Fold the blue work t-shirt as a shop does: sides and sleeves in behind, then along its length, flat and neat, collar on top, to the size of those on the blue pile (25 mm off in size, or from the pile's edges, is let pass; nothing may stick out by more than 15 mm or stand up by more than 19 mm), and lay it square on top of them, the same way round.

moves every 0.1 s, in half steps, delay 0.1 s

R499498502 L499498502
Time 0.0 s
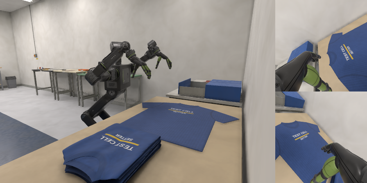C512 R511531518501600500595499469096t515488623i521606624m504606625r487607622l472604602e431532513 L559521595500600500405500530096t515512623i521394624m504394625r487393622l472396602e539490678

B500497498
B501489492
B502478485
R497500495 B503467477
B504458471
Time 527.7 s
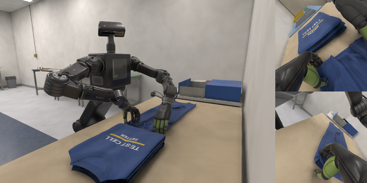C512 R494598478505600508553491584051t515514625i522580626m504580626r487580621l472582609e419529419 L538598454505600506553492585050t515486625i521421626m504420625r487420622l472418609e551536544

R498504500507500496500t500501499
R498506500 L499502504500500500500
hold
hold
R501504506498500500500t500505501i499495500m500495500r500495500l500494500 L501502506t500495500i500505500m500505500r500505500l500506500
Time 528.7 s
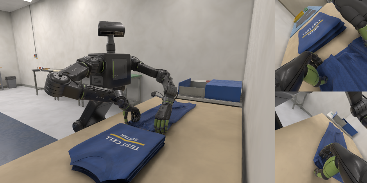C512 R495598479506599509553489584040t515516625i521571626m504571626r487571621l472571609e420529419 L538598455504600506553493585037t515479625i521427626m504428625r487429622l473428609e552536545

R502504510505500497500t500506500i500494500m500494500r500495500l500495500 L505502511505500497500t500495500i500506500m500505500r500506500l500505500
R502504510505500497500t500506500i500494500m500494500r500495500l500495500 L504502509t500495500i500506500m500505500r500506500l500505500
R502506508505500497500t500507500i500494500m500494500r500495500l500495500 L504504509503500497500t500495500i500506500m500505500r500506500l500505500
R502506510507500496500t500507500i500494500m500494500r500495500l500495500 L505504511505500497500t500495500i500506500m500505500r500506500l500505500
R502506510507500496500t500508500i500494500m500494500r500495500l500495500 L505504511507500496500t500494500i500506500m500505500r500506500l500505500
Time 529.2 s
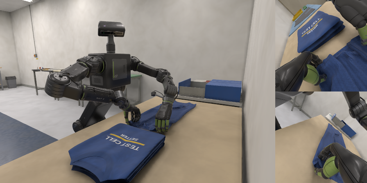C512 R496597481508599513552485584028t515519625i521562626m504562626r487564621l472563609e420530419 L539598457506599509552489585022t515473625i521435626m504436625r487438622l472436609e552535545

R502506508509500494500t500508500i500494500m500494500r500495500l501495500 L504504509507500496500t500494500i500506500m500505500r500506500l500505500
R502508508511500493500t500508499i500493499m500494499r500495500l501495500 L504504509507500494500t500494500i500506500m500505500r500506500l500505500
R502508508511500493500t500508499i500493499m500494499r500495500l500495500 L504504509507500494500t500494500i500506500m500505500r500506500l500505500
R502508510t500507500i500494500m500494500r500495500l500496500 L504504509509502494500t499494500i500506500m500505500r500506499l500505500
R502506510t500505500i500495500m500495500r500495500l500495500 L504504509511502493500t499493500i500507500m500505500r500506499l500505500
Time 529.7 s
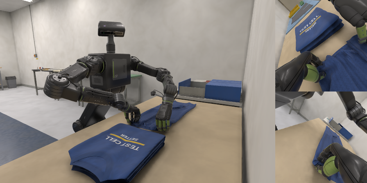C512 R497598482512597519551477583010t515529624i521554625m504553625r487557622l472556609e419531419 L540598458509599514552483584008t516466625i521442626m504443625r487447622l472443609e552533544

R502504510t500505500i500494499m500495500r500495500l500495500 L504504507509500496500t500492499i500507499m500505500r500506500l500505500
R502504508502500500500t500506500i500494498m500495499r500495500l500495500 L504504509507500496500t500490499i500509498m500506500l501505500
Rt500506500r500495500l500496500 Lt500494498i500505498m500507499l501504500
R500504506t500505500m500497499r500496500 Lt500493498m500505499
Rt501514496i499493498m501495498 Lt501479493i499511496m500506497
